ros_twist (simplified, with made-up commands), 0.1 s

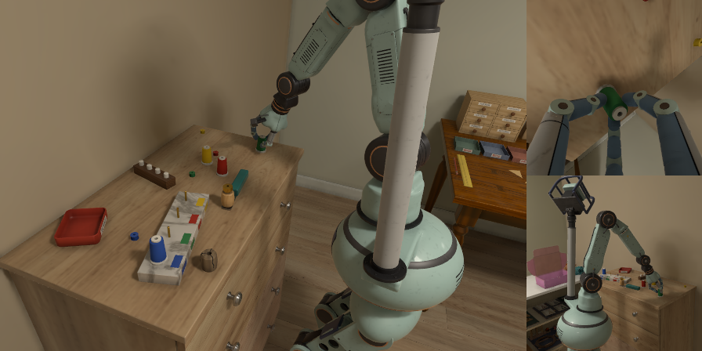R 424 -97 45, 43 -11 -89, 62 -68 39, 24, tips 0 -20 146, 18 10 145, -17 10 146. Base. Camera -140 821 563, 44 -73 -52, -84 -55 6

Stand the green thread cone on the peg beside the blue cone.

twist: {linear: {x: -0.002, y: 0.026, z: 0.093}, angular: {x: -0.04, y: 0.01, z: 0.18}}
gripper: {position: 0.009}
thumb: {thumb_x: 0.000, thumb_y: 0.000, thumb_z: 0.000}
index: {index_x: -0.001, index_y: 0.004, index_z: 0.013}
middle: {middle_x: 0.000, middle_y: 0.000, middle_z: 0.000}
cmd_vel: {linear: {x: 0.000, y: 0.000}, angular: {z: 0.00}}
